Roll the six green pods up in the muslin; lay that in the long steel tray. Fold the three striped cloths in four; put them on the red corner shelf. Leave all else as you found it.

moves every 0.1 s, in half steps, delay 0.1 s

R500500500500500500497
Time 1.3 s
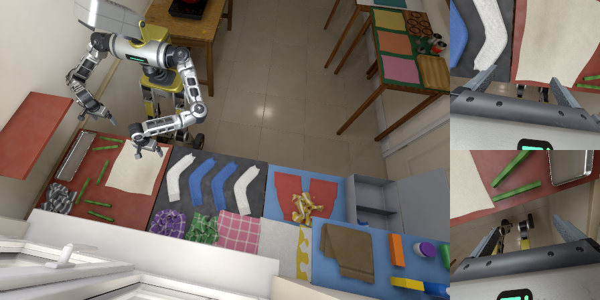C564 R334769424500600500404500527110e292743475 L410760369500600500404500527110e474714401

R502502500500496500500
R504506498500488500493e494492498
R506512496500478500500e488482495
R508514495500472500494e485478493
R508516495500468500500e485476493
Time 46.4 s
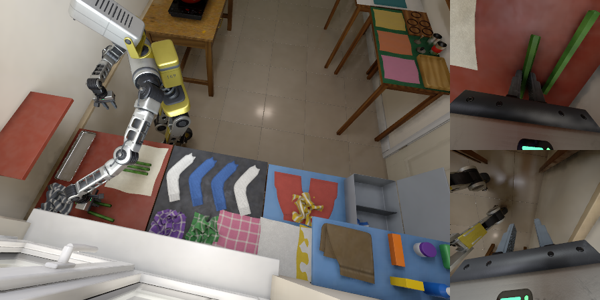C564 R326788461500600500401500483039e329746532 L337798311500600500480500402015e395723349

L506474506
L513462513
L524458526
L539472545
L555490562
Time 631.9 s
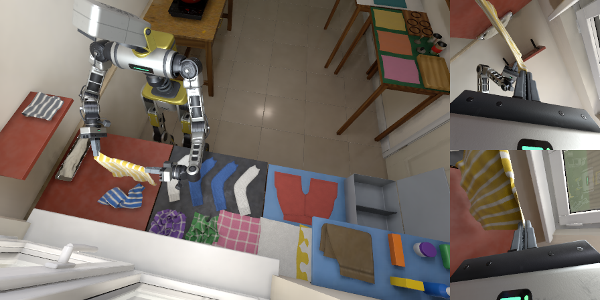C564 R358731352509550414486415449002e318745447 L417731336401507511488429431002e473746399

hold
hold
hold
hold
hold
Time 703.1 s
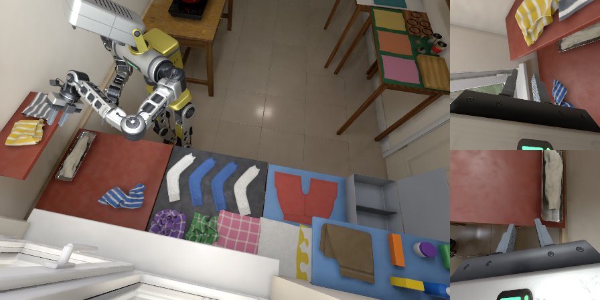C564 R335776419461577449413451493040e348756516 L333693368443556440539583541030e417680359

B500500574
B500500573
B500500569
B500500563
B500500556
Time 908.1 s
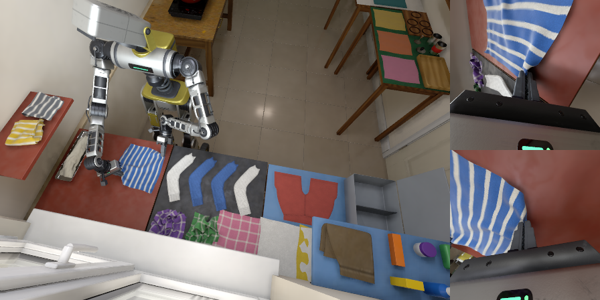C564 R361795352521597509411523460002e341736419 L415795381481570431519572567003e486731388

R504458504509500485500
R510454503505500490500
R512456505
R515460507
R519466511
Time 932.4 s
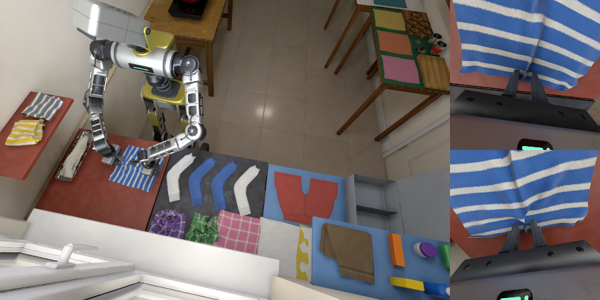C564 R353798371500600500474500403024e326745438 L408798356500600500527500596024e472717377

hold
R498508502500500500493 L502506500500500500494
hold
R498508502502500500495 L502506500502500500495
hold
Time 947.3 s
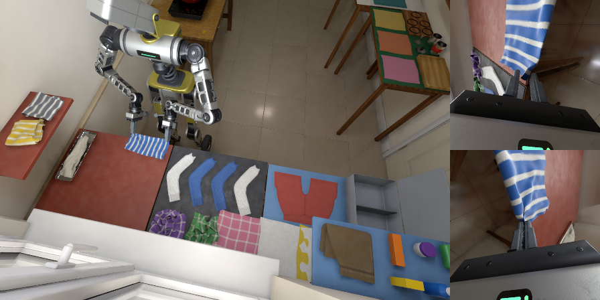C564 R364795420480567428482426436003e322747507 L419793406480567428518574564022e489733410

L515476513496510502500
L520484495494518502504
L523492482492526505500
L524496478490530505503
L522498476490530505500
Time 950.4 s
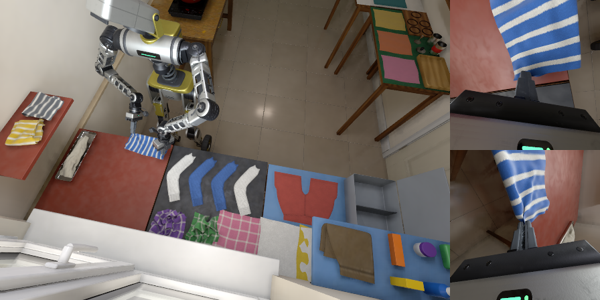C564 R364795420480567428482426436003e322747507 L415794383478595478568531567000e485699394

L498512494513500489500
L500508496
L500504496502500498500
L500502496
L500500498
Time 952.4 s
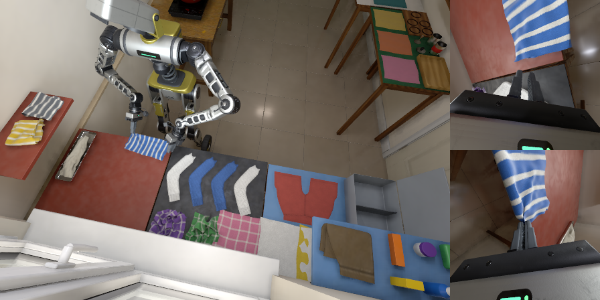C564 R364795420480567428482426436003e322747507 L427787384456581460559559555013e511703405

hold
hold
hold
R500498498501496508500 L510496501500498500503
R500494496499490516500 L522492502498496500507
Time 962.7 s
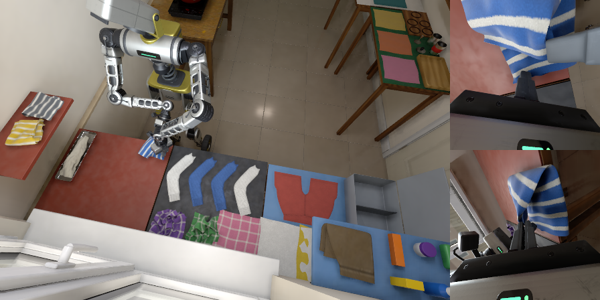C564 R410785399473552419522585547003e353748452 L416797383487598488573517566000e480699393

R523510508506488498500e501488482
R516506505504492498500e499490484
R506504504502496498500e497494492 L500500500
Re498498498
hold
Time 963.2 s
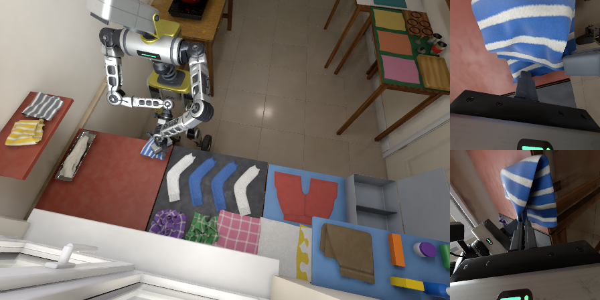C564 R415787401483555419519583552003e353746449 L416797383487598488573517566000e480699393

hold
hold
hold
R500500498
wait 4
R504500502502494500500
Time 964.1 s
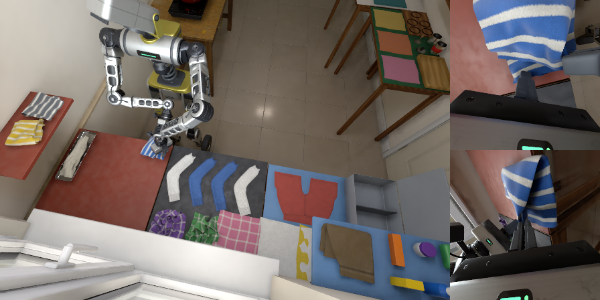C564 R415787401483556419519583552003e353746449 L416797383487598488573517566000e480700393

R509502507504490500500e493488488
R511506511506486500500e490480479
R515506513508482499500e488476475
R511506515508482499500e488472473
R509506517508482497500e488470473
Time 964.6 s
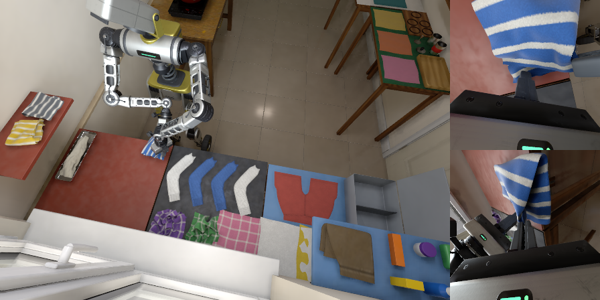C564 R418788403493560420513580558003e351742445 L416797383487598488573517566000e480699393

R507506518506482500500e488470473
R505506518506482500500e490470475
R503504516506486500500e492474479
R501502510504492500500e495482484
R502500504502496500500
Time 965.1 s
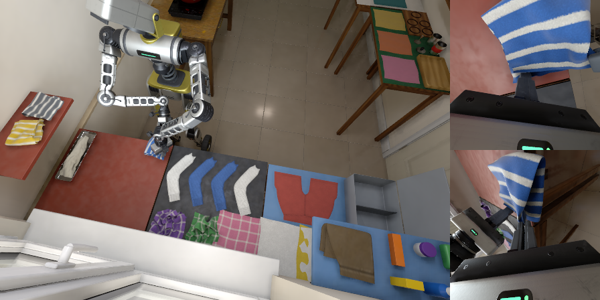C564 R419789408505564423504577564003e348734438 L416797383487598488573517566000e480699393

hold
R500500500
hold
L502498500
L506488500
L512478497498500502510
L527474490493498509506
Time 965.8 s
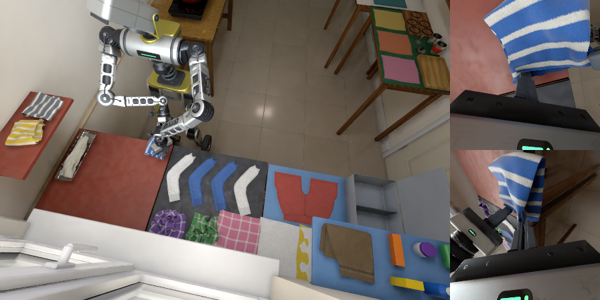C564 R419789408506564424504576564003e348733437 L416796383487598488573517566000e481699393

L541474489487498513509
L549476490485496515500
L550476494483494517513
R502502500 L550478498483494517500
R504502498 L550478502481494517507
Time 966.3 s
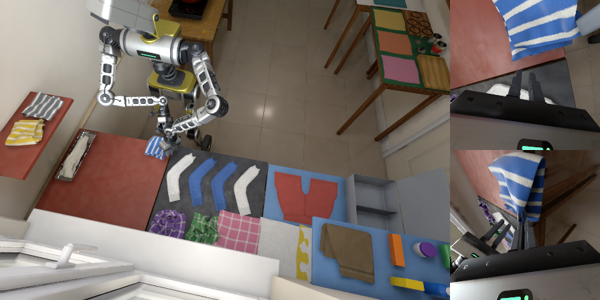C564 R419789408506564424504576564003e348733437 L427789381476594476568534565015e499695398

R506504498 L550478502481492517500
R508504497 L550478502481492517508
R508504497 L550476502481492517500
R506504498 L551478506481492517510
R506504498 L551484512483492515500
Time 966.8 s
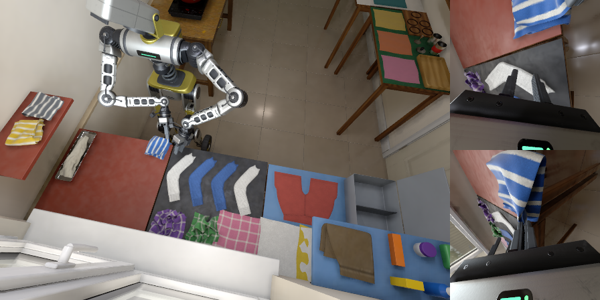C564 R421790407506564424504576564003e350734437 L441783382463583458555556562030e522698412

R504504498 L551488518487492511511
L550490522489492509500
L548490523489492509505
L539494517491492509500
L525496512492494507500
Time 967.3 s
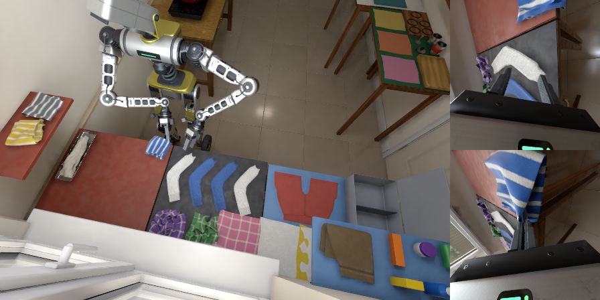C564 R422791407506564424504576564003e351734438 L455779387459572445544569558056e536698430

L513498507
hold
hold
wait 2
R502500498
R502502494498502500500
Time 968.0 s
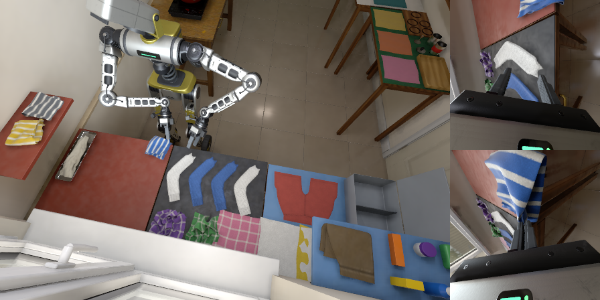C564 R422791407506564424504576564003e351734438 L459778389458569441540572556056e538697434

R501504492496502500500
R501506492496502500500
R501506490496504500500
R501506490496504498500
R499506490496506498500
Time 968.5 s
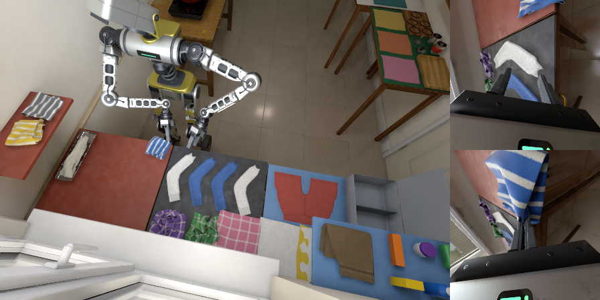C564 R422792405504562422505578562003e352735438 L459778388458569441540572556056e538697434

R497508492496506500500
R498506494496504500500
R500504496498502500500
hold
hold
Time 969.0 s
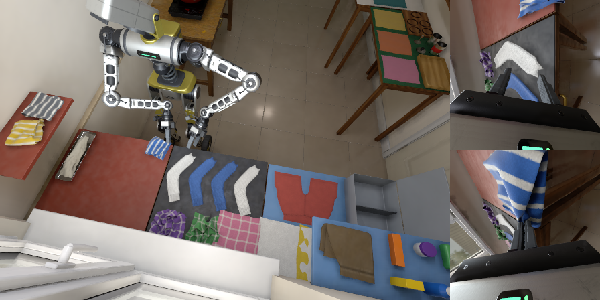C564 R422794403501559419508580559003e354736439 L459778388458569441540572556056e538697434

hold
R500498504
R501496508
R499496512502498500500
R499496514504496500500
R501496512504496500500
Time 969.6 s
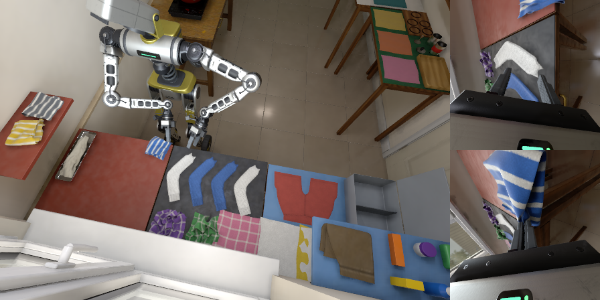C564 R422793404502560420508580560003e354736439 L459778389458569441540572556056e538697434

R501496508502498500510
R498494504
R498494504500500500508
R500494504
R502492506500500500503
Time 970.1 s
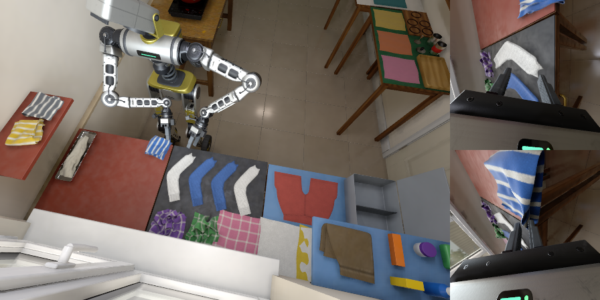C564 R422792407503561421507579561016e353735438 L459778389458569441540572556056e538697434

R508488505
R516486505
R518486505
R514490503
R508494501
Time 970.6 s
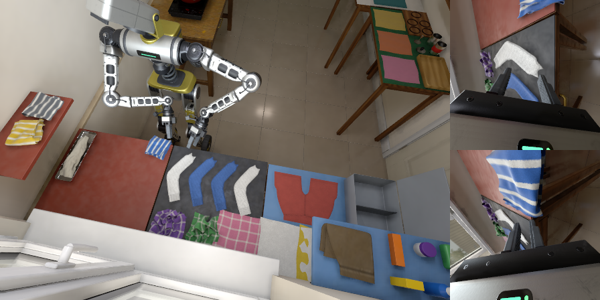C564 R425788408503561421507579561019e355735438 L459778388458569441540572556056e538697434

hold
hold
hold
hold
R496494498502506496503
R492488499505514490504
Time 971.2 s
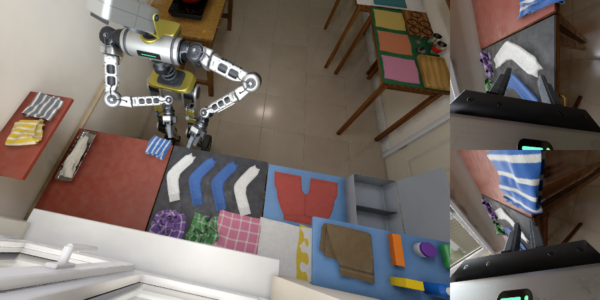C564 R426788408503561421507579561019e356735438 L459778389458569441540572556056e538697434

R490482499507520483500
R488476497508524479500
R486474495508528475500
R486474495508528475504
R486476497508526477500
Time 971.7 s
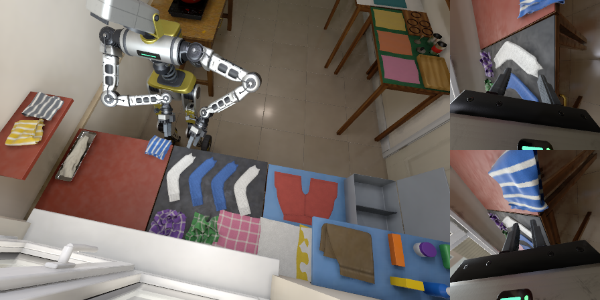C564 R422782407498567426535570562027e352737440 L459778389458569441540572556056e538697434

R484478497508526477500
R482482497506528477500
R484486497502528478503
R482490497498528476500
R482492497498528476500
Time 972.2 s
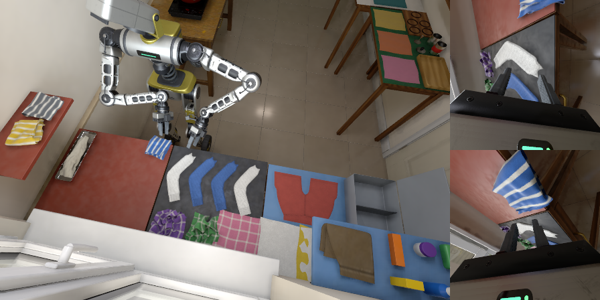C564 R418776407495572431564555553030e349739443 L459778389458569441540572556056e538697434

R482494497498528476500
R480496497496528476500
R480496497496528478500
R478496498496528478503
R478496500496528476500
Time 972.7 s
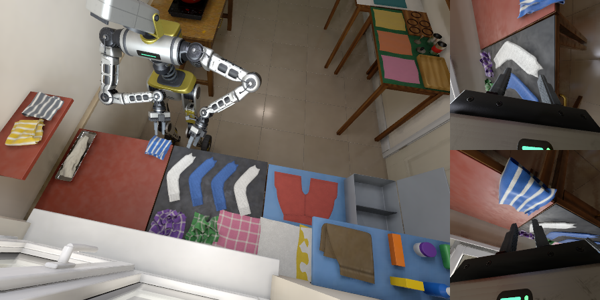C564 R412775406493572431587539531031e345743448 L459778389458569441540572556056e538697434

R478496500496526476500
R480496499496526476500
R480496497496528478500e494516529
R480496497496528478500
R480496497496528476503
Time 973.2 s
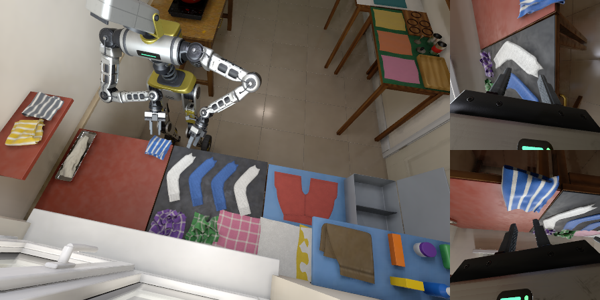C564 R406774406490571431598518505033e342747455 L459778388458569441540572556056e538697434

R478496500496528476500
R478496500496528476500
R480498499498528476500
R478498500498528476500 L498500500500500500504
R474496500496526478500 L488498503500496500500
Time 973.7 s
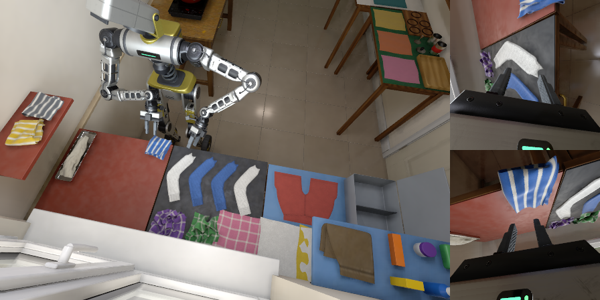C564 R400773405488572432597495478036e340750462 L459778389458569441540572556056e538697434

R468496500494526478500 L474496506500492500511
R462498501492528477500 L461494509498488500500
R460498503492528477500 L451492514498484502519
R458498505494526476500 L447492516498484502500e456536447
R458498505494526476500 L449492514498484500506
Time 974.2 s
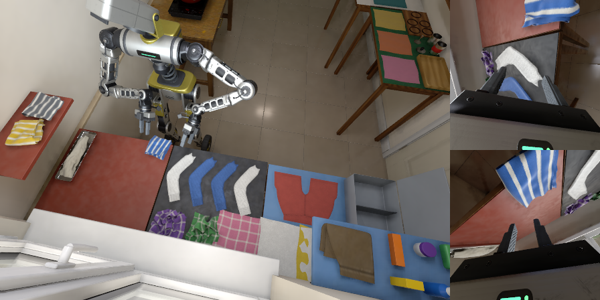C564 R391772406486571431584472455036e335751470 L449777391464568437533573560075e533702427

R458500503492528477500 L449494514496484500500
R458500503492528477503 L447496516496484502504
R458498505494526476500 L447498520496486502500
R458498505494526476500 L449500522496486500504
R458498505492528477500 L451502522496486500500
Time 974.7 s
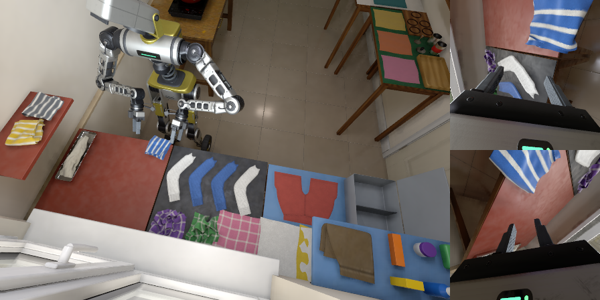C564 R379772407485570430561451438039e328751481 L435776396473566430524575561089e517715415

R460498505492528477500 L451504522496488502504e426548481
R458500505494526476500 L449502522496488502500
R460500503494524478500 L449504522496488500503
R468498502495520482500 L451510522496488500500
R478498502497514488500 L453514521496490502500
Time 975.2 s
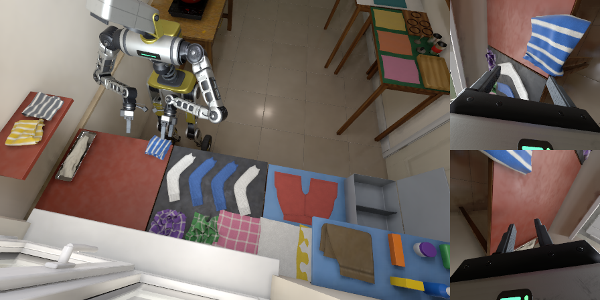C564 R368771408483569430532437429039e323749490 L421777402481563425516578561096e497729411

R490500501498508494500 L453522521498494500500
R498500500 L457528519500496500500
L467524514
L479516510500498500500
L488508505
